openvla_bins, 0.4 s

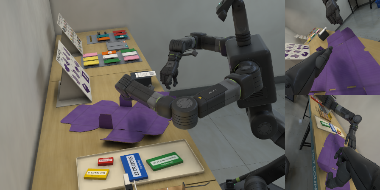R 146 -31 1977, 2 96 27, -47 25 -85, 30, tips 15 16 107, 16 78 107, 6 43 74, -10 40 66, -21 39 59. L -32 82 1820, 7 88 47, -8 47 -88, 28, tips 56 -104 74, 27 -141 101, 4 -153 102, -18 -145 98, -40 -123 85. Base. Camera 1643, -8 -92 -38

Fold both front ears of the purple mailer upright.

78 149 100 127 133 130 78 129 128 128 128 127 128 128 128 128 128 128 128 128 128 128 115 153 95 128 128 128 75 128 128 128 128 128 128 128 128 128 128 128 128 128 128 128 128 128 128
